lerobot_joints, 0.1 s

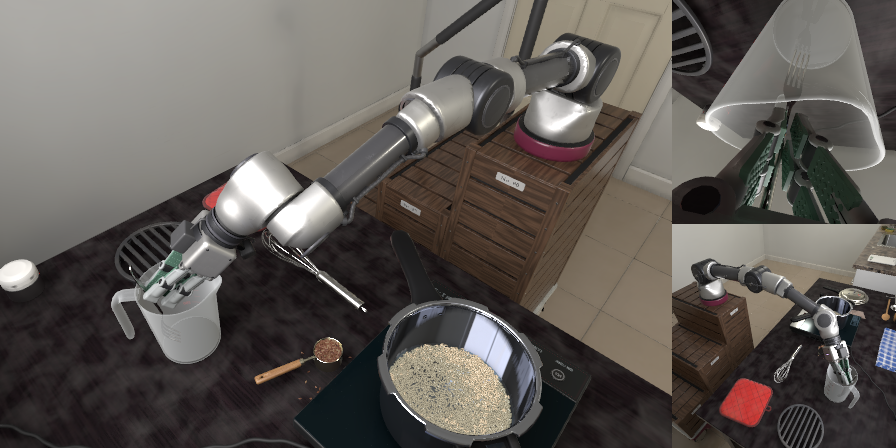R joints 95 76 32 -33 37 48, 36 -1019 134, -38 -58 -72, 84 -54 -1, 8. Camera 549 -1190 704, -50 56 -66, 73 69 2
{"j1.pos": 95.3, "j2.pos": 75.8, "j3.pos": 31.9, "j4.pos": -32.9, "j5.pos": 36.6, "j6.pos": 47.6, "grip.pos": 7}

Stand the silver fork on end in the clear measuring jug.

{"j1.pos": 95.3, "j2.pos": 75.7, "j3.pos": 31.9, "j4.pos": -32.9, "j5.pos": 36.6, "j6.pos": 47.6, "grip.pos": 16}
